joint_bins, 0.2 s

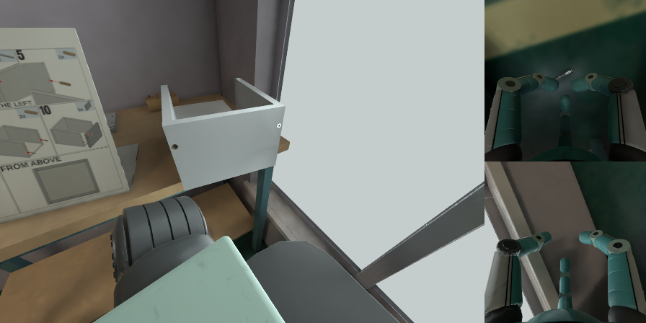R joints 31 50 -113 126 41 -141 44, 250 -347 338, 53 -50 -68, -14 75 -65, 50, tips 0 -33 147, 28 16 147, -29 17 146. L joints -21 18 -8 63 26 -48 -63, 97 364 44, -1 9 -100, -17 98 9, 22, tips 0 19 132, 17 -10 132, -17 -10 133. Torso joints 19. Base. Head 55 40. Camera 71 69 1065, 44 63 -64, 82 -58 0

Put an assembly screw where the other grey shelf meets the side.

128 128 128 128 128 129 128 90 128 128 128 128 128 128 128 128 128 128 128 128 128 128 128 128 40 128 128 128 128 128 128 128 128 128 128 128 128 128 128 128
